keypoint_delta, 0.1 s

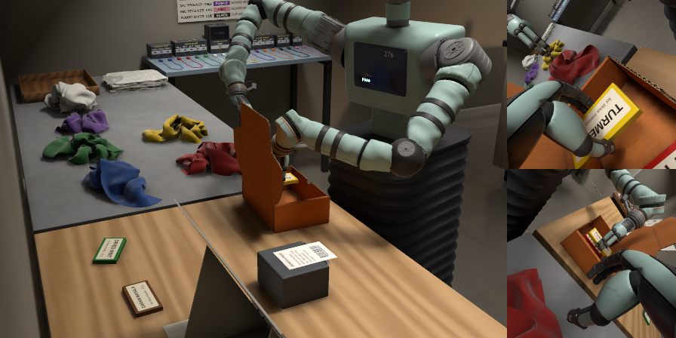R -34 544 1692, -6 100 -7, 40 -4 -92, 50, tips 13 8 104, 18 71 105, 3 71 105. L 56 605 1460, -7 100 -2, 35 0 -94, 51, tips 12 -8 105, 18 -71 105, 3 -71 105. Base. Camera 686, -1 37 93, 100 2 0

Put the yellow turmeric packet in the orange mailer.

R500500500498500504502500496t500500500i500500500m500501500 L501535501494499514504499486t500484498i499510499m500505499 B500500500
